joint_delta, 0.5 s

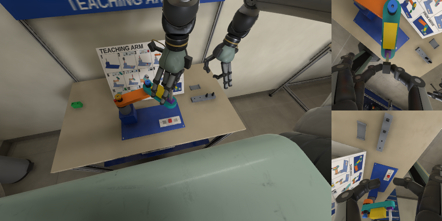R joints 124 56 -125 96 -78 33 -75, 508 -336 1072, -11 26 -96, -92 -39 0, 25, tips 0 -22 128, 23 101 131, 0 20 130, -23 103 129. L joints 133 -6 -105 94 -67 43 -39, 411 -107 1159, -3 4 -100, 62 -79 -4, 12, tips 0 15 144, 23 -79 145, 0 -14 146, -23 -84 143. Torso joints 776. Base. Camera 121 -18 1487, 49 -11 -86, -22 -98 0

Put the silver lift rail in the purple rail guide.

Rt500499500i500502498m500500500r500499501 L467498490516515460517488t500486494i500500500m500522490r500496497 B500500500
